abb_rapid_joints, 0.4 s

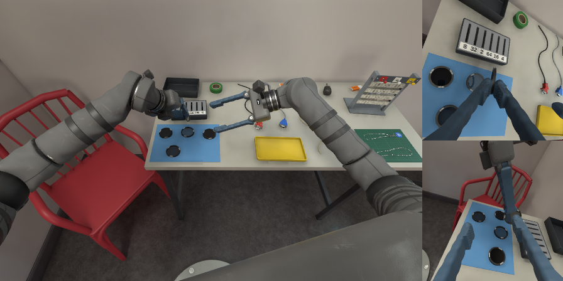R joints 20 42 -17 103 120 -77 120, 538 -161 157, 27 87 -41, 91 -8 41, 70. L joints 60 20 -67 94 -153 79 38, 618 -58 122, 42 -43 -80, -20 -90 39, 4. Camera 92 -20 637, 59 -16 -79, -26 -97 0
T_ROB_R: MoveAbsJ [19.8,41.6,-16.6,103.0,119.7,-76.7,120.0], vmax, fine, tool0;
T_ROB_R: g_MoveTo 69.8;
T_ROB_L: MoveAbsJ [59.9,19.6,-67.3,93.7,-152.9,79.4,37.9], vmax, fine, tool0;
T_ROB_L: g_MoveTo 3.8;

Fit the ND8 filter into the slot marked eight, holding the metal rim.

T_ROB_R: MoveAbsJ [3.7,52.8,-3.8,119.1,109.6,-62.2,139.1], vmax, fine, tool0;
T_ROB_L: MoveAbsJ [74.8,5.5,-78.3,59.5,-142.5,82.7,20.1], vmax, fine, tool0;
T_ROB_L: g_MoveTo 0.0;
